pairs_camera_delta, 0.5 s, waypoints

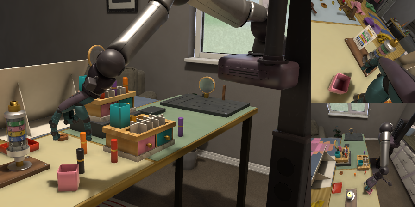R -237 92 962, -1 97 24, -99 -3 10, 79, tips 15 0 125, 24 93 126, 6 94 125, -10 40 66, -22 39 60. Base. Camera 452, 1 -97 -24

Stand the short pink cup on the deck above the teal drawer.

position x=-11 y=+62 z=-13 rotation rx=-0.2 ry=-11.0 rz=-2.5 grip=+1 thumb thumb_x=+0 thumb_y=+0 thumb_z=+0 index index_x=+0 index_y=+0 index_z=+0 middle middle_x=+0 middle_y=+0 middle_z=+0 ring ring_x=+0 ring_y=+0 ring_z=-1 little little_x=+0 little_y=+1 little_z=-1 | base forward=+0 left=+0 turn_left=+0.0
